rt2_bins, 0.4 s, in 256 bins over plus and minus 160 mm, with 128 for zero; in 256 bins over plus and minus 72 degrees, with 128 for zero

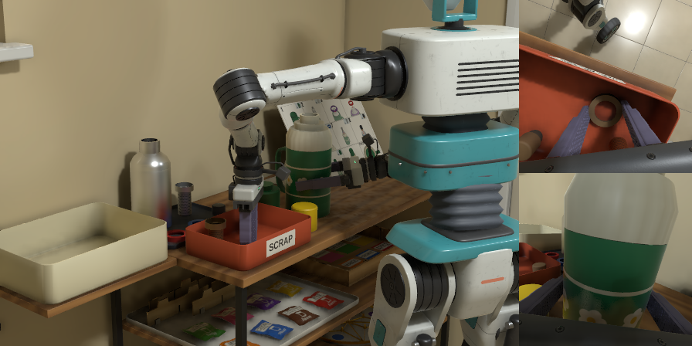R 470 174 94, 44 88 -18, 89 -45 0, 123. L 218 431 18, 0 0 -100, -83 56 0, 58. Base. Camera -1477 1136 725, 88 -38 -27, -40 -92 0

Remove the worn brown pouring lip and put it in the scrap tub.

0 128 128 128 128 128 128 31 128 128 128 128 128 128 65 128 128 128
